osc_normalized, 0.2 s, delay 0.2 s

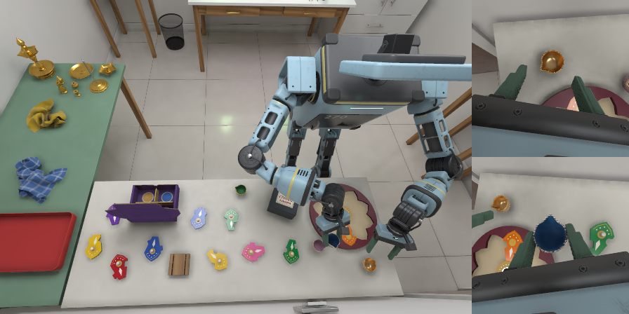R 591 -116 160, 52 20 -83, 36 -93 -1, 49. L 630 93 92, 52 -17 -83, -32 -95 0, 74. Base. Camera 752 -511 1096, -48 3 -88, 1 100 3

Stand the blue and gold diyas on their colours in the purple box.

[0.000, 0.000, 0.000, 0.000, 0.000, 0.000, 0.27, 0.053, -0.028, -0.102, 0.000, 0.000, 0.000, -0.34, 0.000, 0.000, 0.000]
